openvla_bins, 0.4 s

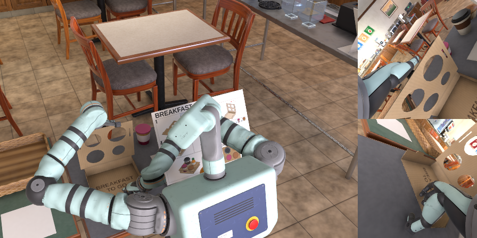R -169 316 1364, 2 82 58, -81 -32 49, 32, tips 13 9 91, 13 71 91, 5 37 62. L -291 63 1367, -3 79 62, 16 61 -77, 0, tips 54 -80 67, 19 -55 81, 4 -58 86. Base. Camera 1853, 1 -80 -60

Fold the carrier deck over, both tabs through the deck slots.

128 128 128 128 128 128 108 128 128 128 128 128 128 128 128 128 149 174 88 114 168 156 0 128 127 128 128 127 128 128 128 128 128 128 128
